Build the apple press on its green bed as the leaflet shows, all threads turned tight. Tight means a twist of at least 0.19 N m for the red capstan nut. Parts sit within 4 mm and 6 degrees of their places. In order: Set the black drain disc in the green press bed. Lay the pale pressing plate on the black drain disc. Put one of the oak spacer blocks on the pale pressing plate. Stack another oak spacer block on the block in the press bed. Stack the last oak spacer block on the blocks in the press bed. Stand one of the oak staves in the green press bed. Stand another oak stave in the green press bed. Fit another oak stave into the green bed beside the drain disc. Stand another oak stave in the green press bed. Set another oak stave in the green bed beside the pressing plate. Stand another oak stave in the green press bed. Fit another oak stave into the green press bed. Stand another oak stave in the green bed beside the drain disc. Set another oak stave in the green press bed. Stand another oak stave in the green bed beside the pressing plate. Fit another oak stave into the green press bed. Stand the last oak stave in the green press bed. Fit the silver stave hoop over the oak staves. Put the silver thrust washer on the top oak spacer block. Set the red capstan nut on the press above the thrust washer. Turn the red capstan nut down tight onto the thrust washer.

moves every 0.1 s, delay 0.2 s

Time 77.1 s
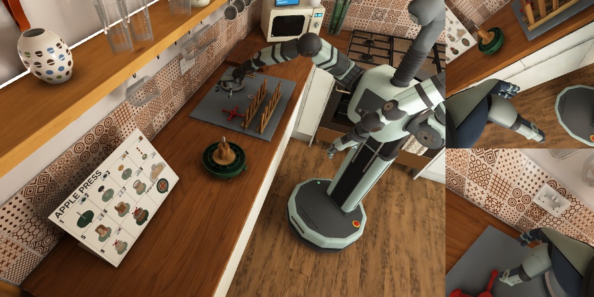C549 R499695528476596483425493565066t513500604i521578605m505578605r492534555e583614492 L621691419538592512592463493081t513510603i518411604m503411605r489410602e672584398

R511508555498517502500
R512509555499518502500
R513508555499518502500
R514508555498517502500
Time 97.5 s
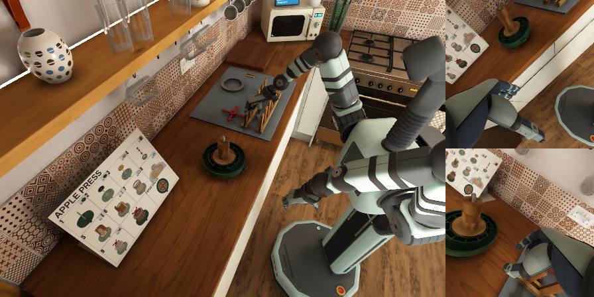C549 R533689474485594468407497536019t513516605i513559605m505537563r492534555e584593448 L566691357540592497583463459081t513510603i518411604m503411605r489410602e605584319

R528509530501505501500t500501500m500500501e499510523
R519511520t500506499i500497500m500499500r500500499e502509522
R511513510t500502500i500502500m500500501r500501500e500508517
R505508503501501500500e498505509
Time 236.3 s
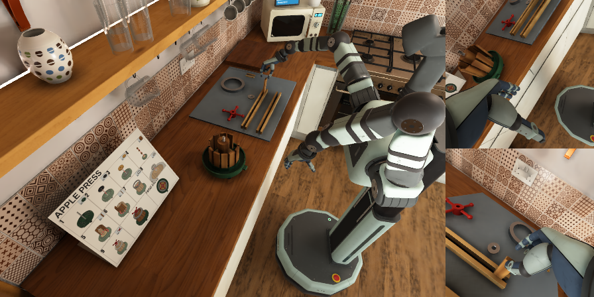C549 R558696566482594471410496542016t513519605i513559606m505537562r491534555e627625518 L574691398538592487570463439081t513510603i518411604m503411605r489410602e602584351

R501516498t500506500i500493500
R502519499i500492500
R501515499t500505500i501492500
R501509498t500505500i501492500
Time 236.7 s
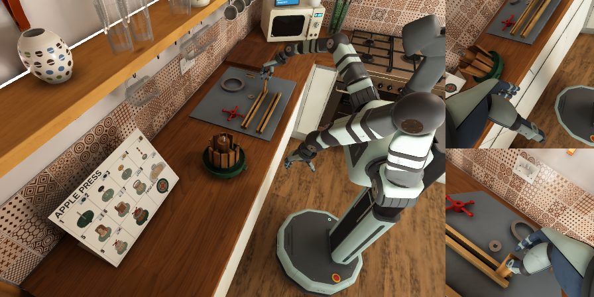C549 R558701566482594471410496542009t513524605i513554606m505537562r491534555e626628520 L574691398538592487570463439081t513510603i518411604m503411605r489410602e602584351

Rt500505500i501492499
Rt500505500i501493499
Rt500503499
Rt500507497i501491497m500500498r500500499
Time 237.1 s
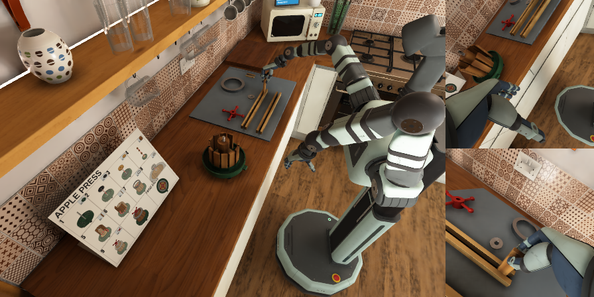C549 R558704566482594471410496542002t513527605i514547606m505537562r491534555e626629520 L574691398538592487570463439081t513510603i518411604m503411605r489410602e602584351

Rt500509497i501489496m500500497r500500497
hold
Rt501512497i502490497m500500497
Rt501511497m500500497r500500498
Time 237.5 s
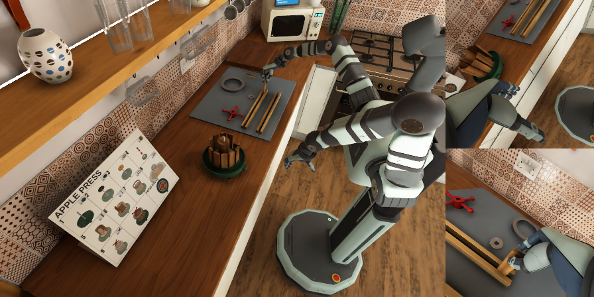C549 R558704566482594471410496542001t513527605i514545606m505537560r491534553e625629520 L574691398538592487570463439081t513510603i518411604m503411605r489410602e602584351

Rr500500498
R501490499
R501476499i501489496m500500497r500501498
R501469498
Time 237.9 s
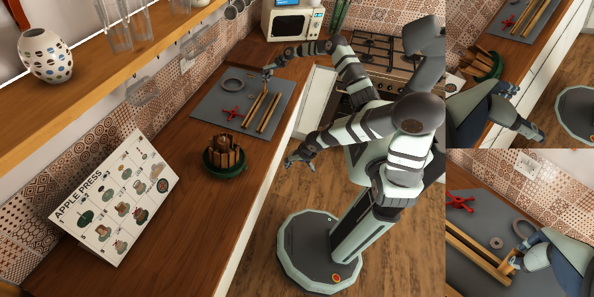C549 R558703566482594471410496542001t513528605i514545606m505537557r491534550e626629520 L574691398538592487570462439081t513510603i518411604m503411605r489410602e602584351

R501471498
R502480498m500501498r500501498
hold
R501497499
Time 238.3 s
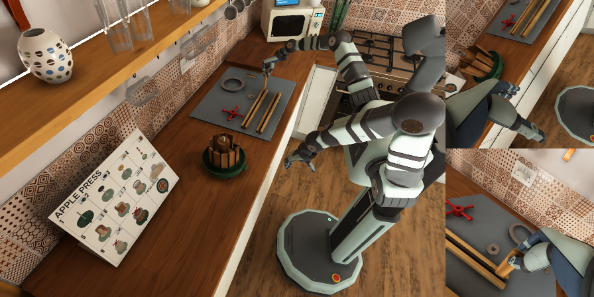C549 R558692566482594471410496542001t513528605i514545606m505537554r491535549e627623518 L574691398538592487570463439081t513510603i518411604m503411605r489410602e602584351

hold
hold
B499498503
B498491513
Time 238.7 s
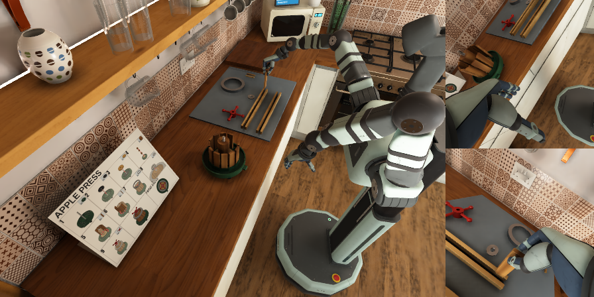C549 R558692567482594471410496542001t513528605i514545606m505538553r491536547e627623518 L574691398538592487570462439081t513510603i518411604m503411605r489410602e602584351

B496481528
B494471543
B493463556
R502501502 B492456565
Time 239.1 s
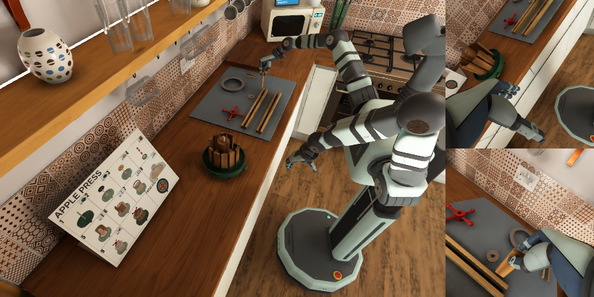C549 R549691565484594470407496536001t513528605i514545606m505538553r491536547e621623522 L577691398539592490574463444081t513510603i518411604m503411605r489410602e609584354

B491452572
B491450576
B491450576
B492452572
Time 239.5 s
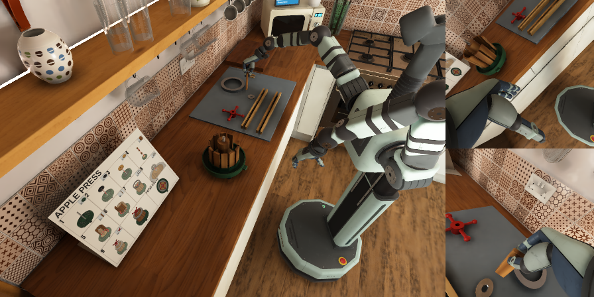C549 R524692561490594467401496516001t513528605i514545606m505538553r491536547e603623532 L585691403540592498584463460081t513510603i518411604m503411605r489410602e624584365

B492456566
B493462557
B494471545
Rt502511497i502490497r500501499 B496480530
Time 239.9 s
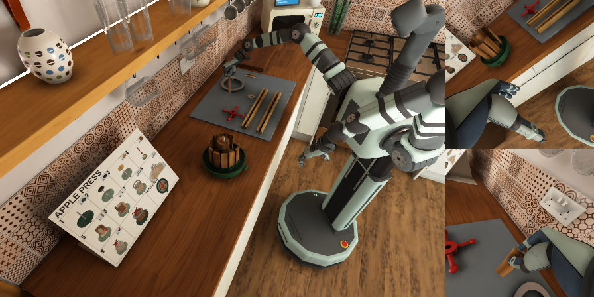C549 R500692551497594466400496497001t513528605i514545606m505538553r491536547e584623538 L591691408540592505590462477081t513510603i518411604m503411605r489410602e637584378

B498490515
hold
hold
hold
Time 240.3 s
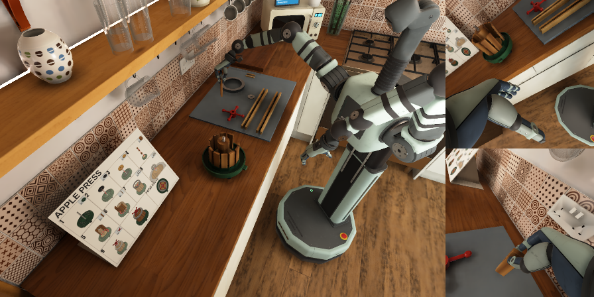C549 R494692547499594466400496491001t513527605i514545606m505538553r491537547e578622539 L592691409539592508591462482081t513510603i518411604m503411605r489410602e640584382

hold
hold
hold
hold
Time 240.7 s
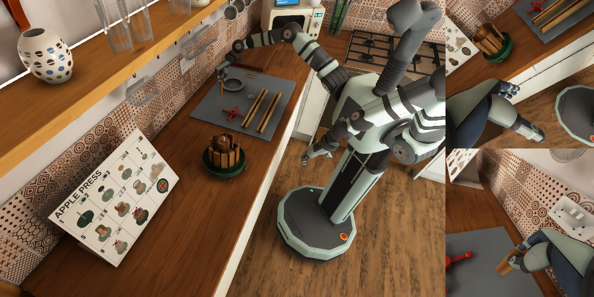C549 R494692547499594466400496491001t513527605i515545606m505538553r491537547e578623539 L592691409539592508591463482081t513510603i518411604m503411605r489410602e640584383

hold
R506498483500498500500
R509498467500495500500
R511497453500494500500
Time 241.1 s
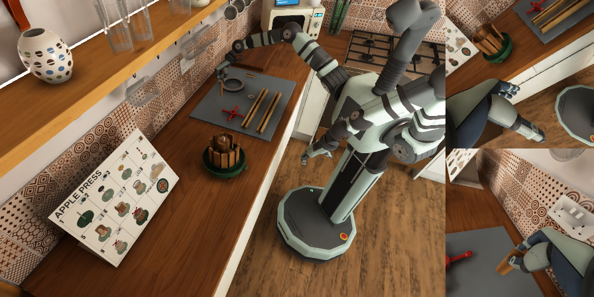C549 R495692545500594466401496490001t513527605i515545606m505538553r491537547e578622538 L592691409539592508591463482081t513510603i518411604m503411605r489410602e640584383

R513496447500493500500
R514496443500492500500
R514497443500492500500t503511497
R514497444500492500500
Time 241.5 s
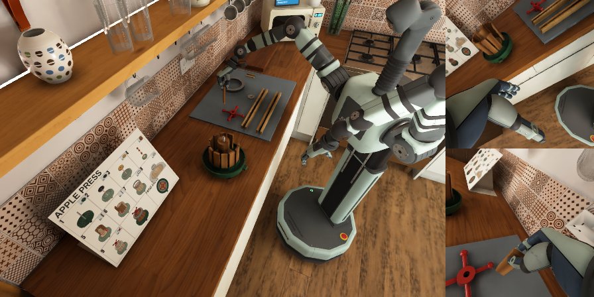C549 R499691524503594466402496480001t513527605i515545606m505538553r491537547e578611529 L592691409539592508591462482081t513510603i518411604m503411605r489410602e640584383

R514497445500492500500
R513497444499492500500
R513497443499492500500
R513497444500492500500
